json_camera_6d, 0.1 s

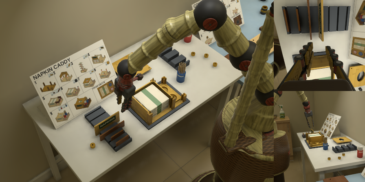R -68 63 1658, -10 55 83, -63 -68 37, 34. Base. Camera 1447, 0 -66 -75
{"arm": {"position": [-0.068, 0.063, 1.658], "rotation": [-0.771, 0.484, -0.414, -0.629, -0.682, 0.374], "gripper": 0.034}, "base": [0.000, 0.000, 0.000]}

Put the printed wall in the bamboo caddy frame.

{"arm": {"position": [-0.116, 0.080, 1.657], "rotation": [-0.771, 0.475, -0.424, -0.636, -0.615, 0.466], "gripper": 0.034}, "base": [0.000, 0.000, 0.000]}
